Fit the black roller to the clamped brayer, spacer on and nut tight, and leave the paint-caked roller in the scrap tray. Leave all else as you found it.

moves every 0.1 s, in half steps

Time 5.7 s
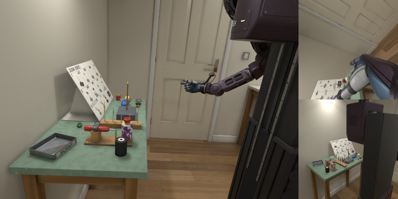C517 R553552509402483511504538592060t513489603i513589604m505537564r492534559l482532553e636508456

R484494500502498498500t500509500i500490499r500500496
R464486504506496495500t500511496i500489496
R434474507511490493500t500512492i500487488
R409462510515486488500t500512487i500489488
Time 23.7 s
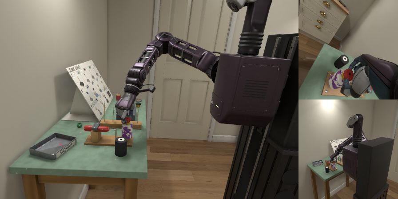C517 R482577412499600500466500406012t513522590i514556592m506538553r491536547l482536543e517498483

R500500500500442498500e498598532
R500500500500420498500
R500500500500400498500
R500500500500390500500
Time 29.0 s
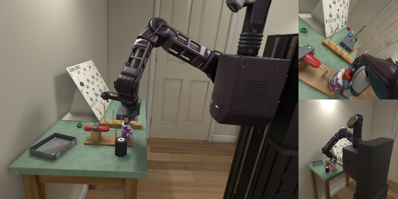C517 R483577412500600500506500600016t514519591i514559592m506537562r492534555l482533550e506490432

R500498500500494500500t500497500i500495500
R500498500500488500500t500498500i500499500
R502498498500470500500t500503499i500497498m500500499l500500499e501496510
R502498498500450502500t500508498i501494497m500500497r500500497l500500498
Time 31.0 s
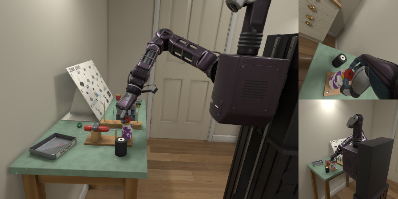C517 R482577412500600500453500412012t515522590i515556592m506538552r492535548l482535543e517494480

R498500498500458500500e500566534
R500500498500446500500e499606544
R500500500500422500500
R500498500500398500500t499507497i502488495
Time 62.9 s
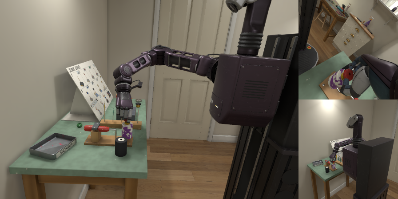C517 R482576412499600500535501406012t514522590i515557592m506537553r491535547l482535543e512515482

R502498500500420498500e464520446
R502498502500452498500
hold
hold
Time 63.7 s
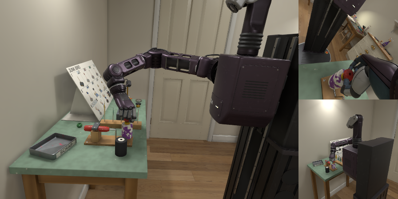C517 R482576412499600500567500426012t513522590i515557592m506537553r491535547l482535543e508517475

hold
hold
R502498500
R502500498500500500500
hold
hold
R502498500
R502500498500500500500
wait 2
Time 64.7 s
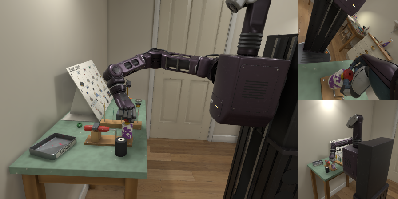C517 R482576412499600499567500426012t514522590i515556592m506537553r491535547l482535543e508518475

hold
R502498500502504500500t501506498i502490496r500501500
R502498502502508498500t500502499i500496498
R502498502502522498500t500499500i500501500r500499500
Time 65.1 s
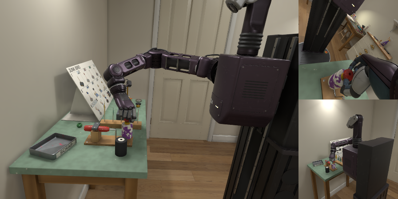C517 R482576412500600499565500424013t513522591i515557592m506537553r491536547l482535543e508518475

R500498502502540498500t500497500i500503500r500499500
R500498502500570500500t500494501i500504500e531482547
R500500500500596500500t500493500i499506499m500499504r500500502l500498502
R502498500500610502500t500496500m500500505r500499505l500499504e544452551
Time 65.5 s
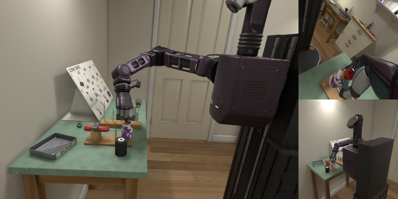C517 R482577412500600501523501403022t513515591i514563592m506537555r492534548l482533544e513515482

R502498498500610500500t500499499i499503499m500500505r500499504
R502496496498588500500i499500500m500500505l500500502e525424509
R502498496498564500500t500501500i500499500r500500502l500500501
R502498496498546502500m500500503l500500501
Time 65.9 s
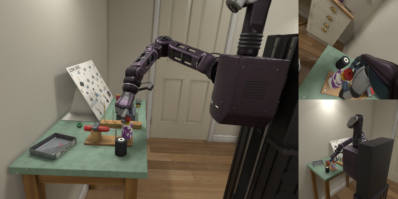C517 R482576412500600500470500405022t513515590i513564591m506537561r492534552l481533547e518502485

R500498498500542502500i500499500r500500502
R502498500500540500500r500500502l501500501e499432458
R506500497500544496500l501500501
R506502497500564496500r500500502l500500501e505560542
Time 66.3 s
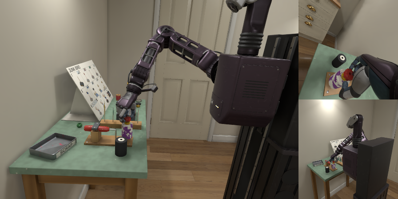C517 R483576412501600500445501416021t513516591i513563591m506537562r492534554l482533548e518491479

R500500500500584500500l500500501
R494496503500604504500l500500501
R496496500500612504500e467542475
R500498496500616502500l500500501e453510441
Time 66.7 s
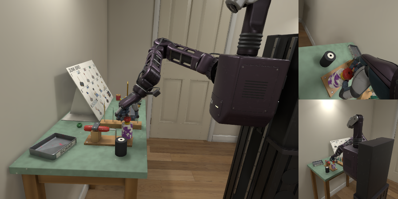C517 R482576413500600500405500467021t513516591i513563591m506537562r492534555l482533549e516505483

R502498496500616500500e449468403
R504500496500616500500e454432370
R504500498502616500500e467412349
R504500500504618500500e481416343
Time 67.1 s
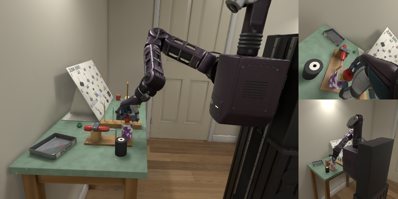C517 R483576412500600499408501540021t513516591i513563591m506537562r492534555l482533550e508496463

R502498500504618500500e494434354
R502498500502618500500e502454371
R502498498502618500500e508470388
R502498498500606500500
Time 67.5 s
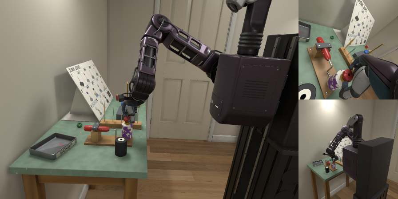C517 R483576413499600500461500592021t513516591i513563591m506537562r492534555l482533550e507486439

R502498496500586498500
R502498498500554498500
hold
R502500498
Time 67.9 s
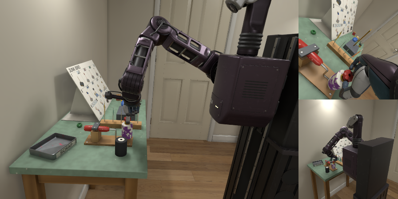C517 R483576413500600500491500600021t513516591i513563591m506537562r492534555l482533550e506488434

hold
hold
Rt501505500i501495500
R502498500500498500500
R502498500500496500500i501495500
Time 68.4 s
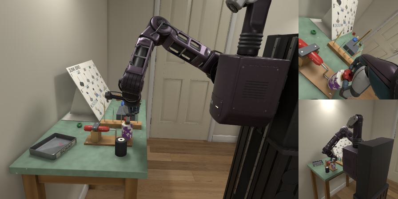C517 R483576412500600500491500600017t514519591i514560591m506537562r492534555l482533550e506488434

Rt500498500i500495500
R502500500500494500500i500495500
R502500500500488500500i500495500
R502500498500470500500t500503499i500498499
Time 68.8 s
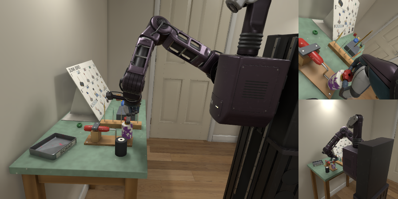C517 R483576413500600500487500599016t514517591i514555592m506537562r492534555l482533550e507488434

R500498496500450502500t500508498i501495497m500500497r500500498l501500498e512478501
R500498498500422502500t501511497i502492496
R500498500500402500500i502491496r500500497
R502498500500390500500t501510497i502489496m500500497l500500498e506494570
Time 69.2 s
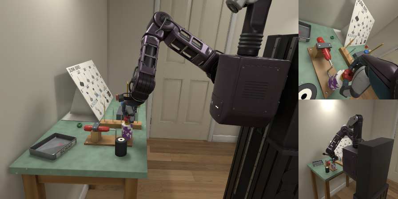C517 R483576413500600500445500583013t514520590i515555591m506537559r492533553l482533548e509483437

R500498500500388500500r500500498e499518605
R500500498500388502500m500500497r500500498l500500498
R502500498500388500500i502489495m500500497r500500498l501501498e512536627
R502498498500386500500e520560647
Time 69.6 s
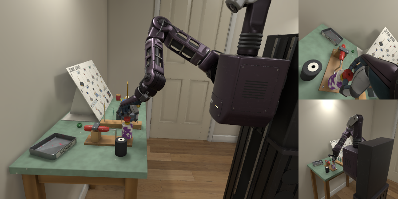C517 R482576412500600500403500525012t515521591i515555592m506537556r492533551l482534546e510486456

R502500498498386500500m500500498r500500498l500501498e532584659
R502498500498386502500e541582638
R502498500500388502500e546558608
R504498500500396500500m500501499r500501499l500501499e537528566
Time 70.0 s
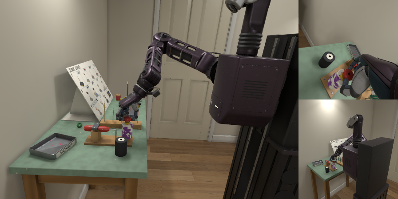C517 R482576412500600501411500454012t515522591i516556592m506537554r492533549l482535544e516500481

R504500498500404498500
R506498497498416498500
R502496500498434500500r500501499e501452474
R500496500498448502500
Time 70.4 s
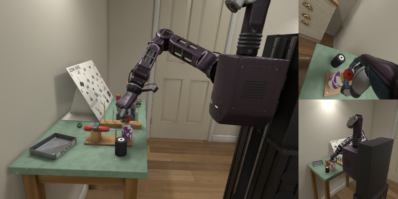C517 R482576412500600501449501414012t513522591i515556592m506538553r492534548l482536543e518494481

R500498500498454502500e502558534
R502498500500454500500e501586544
R502498500500442498500r499501499
R502498502502418498500
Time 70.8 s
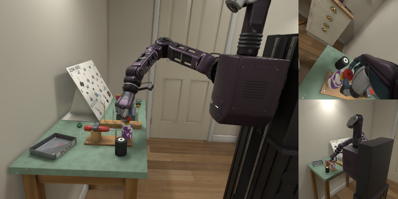C517 R482576412499600501478500402013t514522591i516556592m506538553r492535547l482536543e518506486

R504496502500398498500
R504498500500388498500
R504498500500396496500e455536443
R502500500500410498500e459516440
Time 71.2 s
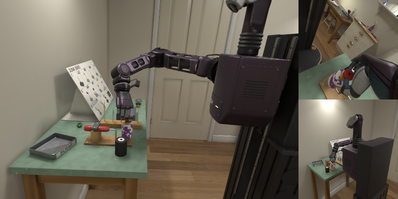C517 R482576412499600500544501410012t513522590i516556592m506538553r491536547l482536543e512518481

R502498500500436498500
R502498502500466498500
R502498502
hold
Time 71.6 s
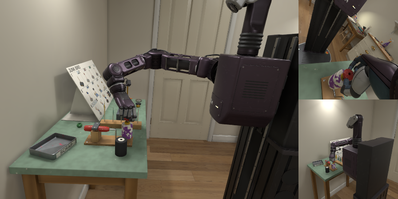C517 R482576412499600499568500427012t513522590i516556592m506538553r491536547l482536543e508519475

hold
R502490500
R502482500500504500500
R495472494500510500500
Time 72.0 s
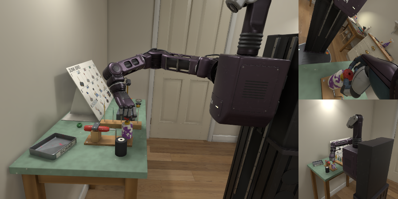C517 R482574412499600500568500426012t514522590i516556592m506538553r491536547l482536543e508518475

R488470483500518500500
R476480466500528498500
R469496457500536498500e490492479
R465510454500542498500e487496475
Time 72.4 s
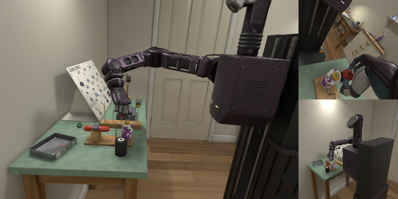C517 R478571407500600500555500416012t514522591i516556592m506538553r491536547l482536543e507516473

R467514457500544500500
R469518459500546502500
R470520461500544502500
R472522461500544500500t502508497
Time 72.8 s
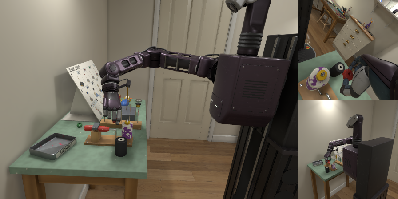C517 R472574400500600500529500404012t514522591i516556592m506538553r491536547l482536543e505516469

R472522463500544500500
R474524467500544500500e494492483
R474524467500544502500e491488477
R474526467500544502500e491486473
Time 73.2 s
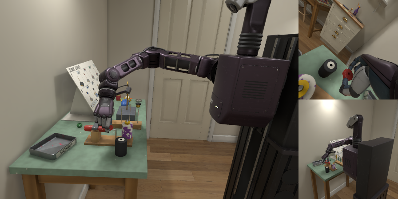C517 R466579394501600500501500400013t516521591i516556592m506538553r491536547l482536543e504516465

R474528465498544502500e491484469
R474532467498544502500e490482463
R476532468500544502500e489478455
R476536468500544500500e488478445
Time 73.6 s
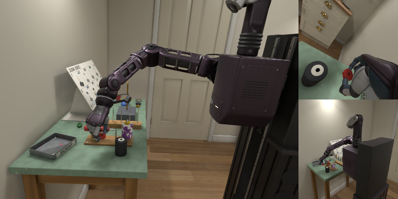C517 R461585388500600500472500404013t516521591i516556592m506538553r491536547l482536543e502513458

R478540468500544500500e489480439
R479548472500544500500e490482431
R483550476500542502500e491482418
R490544483500532502500e495480420
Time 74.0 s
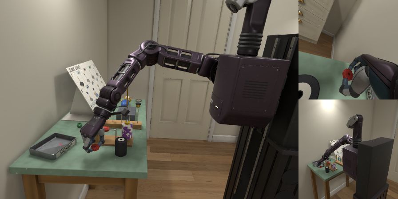C517 R457593383500600500447500415013t516521591i516556592m506538553r491536547l482536543e500510446

R497538490500520502500e498484430
R498530496500510500500
R500522500
R500514500
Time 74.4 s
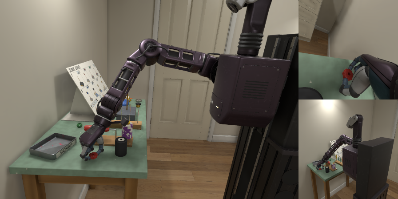C517 R456600382500600499439500421013t516521591i516556592m506538553r491536547l482536543e500509438

R502504500502500502500
R502500498
hold
hold
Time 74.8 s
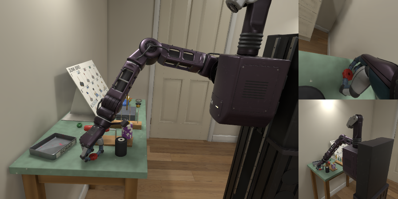C517 R456600382500600500439500421013t516521591i516556592m506538553r491536547l482536543e500508435

Rt500504499i500494498e499506508
Rt500501500i500499500
Rt500498500i500502500
Rt499495500i500504499
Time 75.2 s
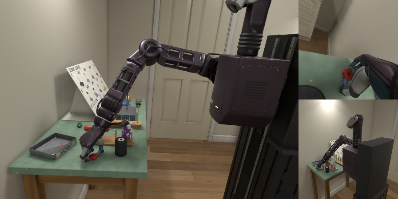C517 R456600382500600500439500421014t516521591i515557593m506538553r491536547l482536543e500509436

Rt499494499i500506499m500499502r500500501l500500501
Rt498495499i499505499m500499505r501497503l501498504
Rt499499500i499502500r500498505l500499503
Rt499501500i499500500m500500505r500499503l501498504
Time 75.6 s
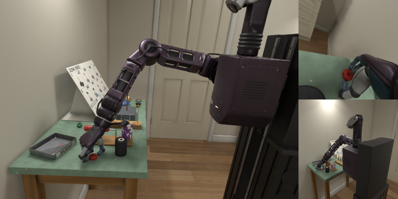C517 R456600382500600500439500421022t514515590i515563591m506537557r492533550l482534546e500509436

Rm500500505r500500502l500499503
Rr500500502
R502492498
R502482498r500500502l500500501e501500524
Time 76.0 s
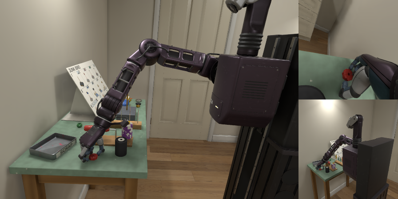C517 R456600382500600500439500421021t514516590i514562591m506537562r492533553l482533549e500509437

R502464500r500500502e501500542
R504446500e504494554
R511430509500494500500l501500501e508492570
R525422525498484500500r500500501e514496595
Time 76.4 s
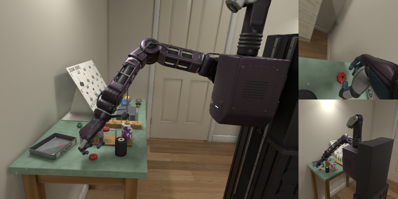C517 R457591382500600500440500420021t514516590i514562591m506537562r492533555l482533550e500508446

R541422548498474500500e524494612
R555424562498466500500e535490617
R564430569498462500500e543494614
R569436575498460500500e548502609
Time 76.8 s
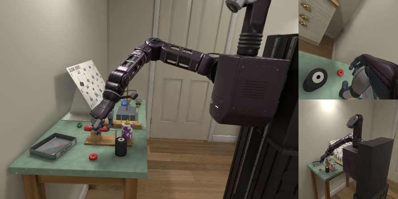C517 R465577393499600499456498410021t514516590i514562591m506537562r492533555l482533550e506506466

R571448577498460500500e554510605
R573460578500462500500e557516596
R566484571500466498500e551522579
R552512555500474498500
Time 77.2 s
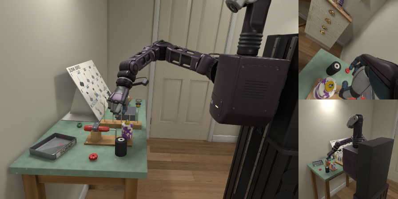C517 R478569407498600498479497402021t514516590i514562591m506537562r492533555l482533550e516508485

R532534533500482498500
R516544514
R506542503
R502536498
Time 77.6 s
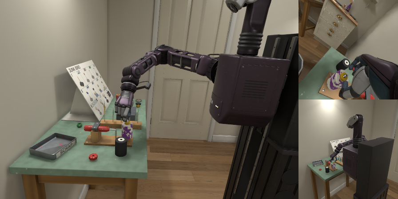C517 R482576412499600497487497401021t514516590i514562591m506537562r492533555l482533550e518513489

R502524498
R502512498
hold
hold
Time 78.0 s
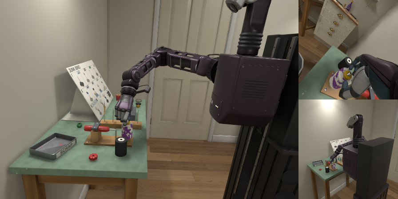C517 R482579412499600497486497401021t514516590i514562591m506537562r492533555l482533550e518515489

hold
Rt500505500i500495500
hold
Ri500495500
Ri501495500
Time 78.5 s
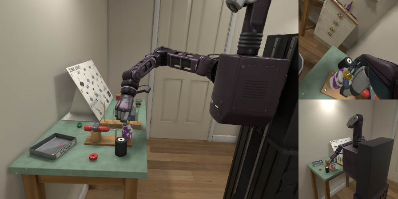C517 R482579412499600497486497401013t514521590i514557591m506537562r492533555l482533550e518515489

Rt501502500i501495500
Rt500498500i500495500
Rt500499500i500499500
Rt500502499i500497498m500500499r500501499l500500499
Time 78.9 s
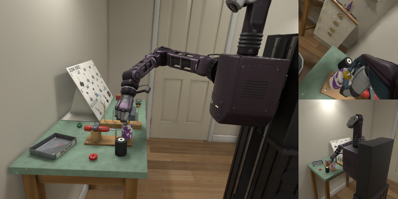C517 R482579412499600497486497401012t514521590i515554592m506537562r492533555l482533550e518515488

R502500498t500506498i501494497m500500497r500500497l500500498
Rt500506498i501493497
Rt501507498i502492497m500500497l501500498
Rm500500497r500500498l501500498
